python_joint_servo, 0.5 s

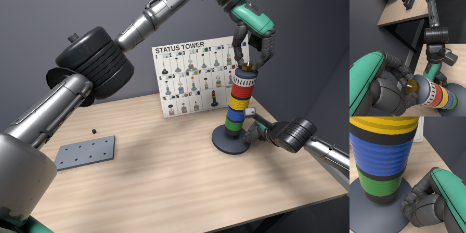R joints 67 32 -74 94 34 -55 79, 592 -5 790, 4 39 -92, 100 -7 1, 0, tips 13 41 123, 17 49 125, 6 45 63, -10 43 56, -22 42 51. L joints 103 16 -64 49 108 -94 -62, 601 46 1060, 3 -1 -100, 16 99 0, 18, tips 15 -32 123, 23 -67 125, 6 -63 125, -10 -43 55, -22 -42 51. Torso joints 202. Base. Head 25 33. Camera 155 37 1256, 66 35 -67, 41 -91 -7
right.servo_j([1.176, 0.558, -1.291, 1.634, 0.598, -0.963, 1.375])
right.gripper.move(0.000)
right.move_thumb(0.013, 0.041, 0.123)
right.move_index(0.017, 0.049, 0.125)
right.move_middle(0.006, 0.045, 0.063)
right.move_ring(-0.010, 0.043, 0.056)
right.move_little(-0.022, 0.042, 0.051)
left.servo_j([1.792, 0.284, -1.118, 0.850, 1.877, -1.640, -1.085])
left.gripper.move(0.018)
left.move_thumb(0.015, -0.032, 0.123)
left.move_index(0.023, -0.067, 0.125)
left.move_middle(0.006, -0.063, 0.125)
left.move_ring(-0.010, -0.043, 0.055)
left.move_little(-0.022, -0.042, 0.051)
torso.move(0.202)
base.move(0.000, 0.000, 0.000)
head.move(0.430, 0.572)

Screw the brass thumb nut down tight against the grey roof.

right.servo_j([1.163, 0.551, -1.302, 1.610, 0.586, -0.949, 1.375])
right.move_thumb(0.018, 0.063, 0.114)
right.move_index(0.022, 0.028, 0.114)
right.move_little(-0.021, 0.042, 0.051)
left.servo_j([1.792, 0.282, -1.123, 0.858, 1.870, -1.631, -1.025])
left.gripper.move(0.020)
left.move_thumb(0.015, -0.031, 0.123)
left.move_index(0.023, -0.068, 0.125)
left.move_middle(0.006, -0.064, 0.125)
left.move_ring(-0.010, -0.043, 0.056)
left.move_little(-0.021, -0.041, 0.051)
